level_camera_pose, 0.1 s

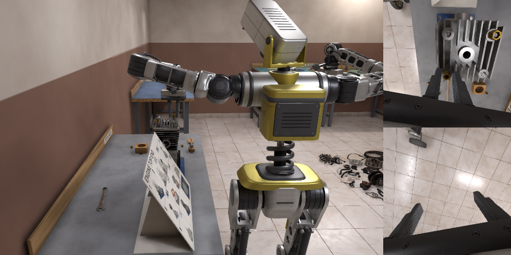R 652 290 1390, 0 100 1, -52 -1 86, 100. L -84 382 1347, 0 100 0, -99 0 16, 22. Base. Camera 1431, 0 32 95, 100 0 0
R663573597500600501448499586100 L479595587500600500401500516022 B500500500

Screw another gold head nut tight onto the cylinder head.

L479596587500600500400500504022
